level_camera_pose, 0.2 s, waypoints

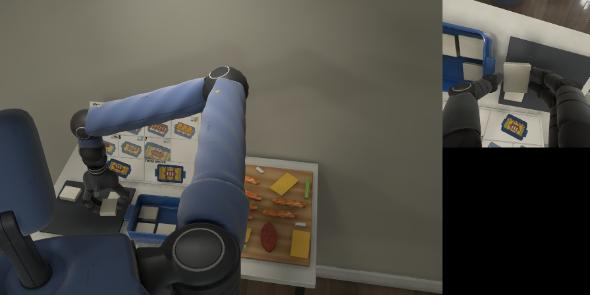R -405 1230 989, -1 100 1, -100 -1 -1, 49, tips 0 -36 176, 15 35 178, -15 35 178. Camera 1332, -1 70 72, 100 2 0
R399807497499600501400499499049t500500500i500500500m500500500

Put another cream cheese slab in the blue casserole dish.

R406805497500600501401500484034t500509498i500491498m500491498
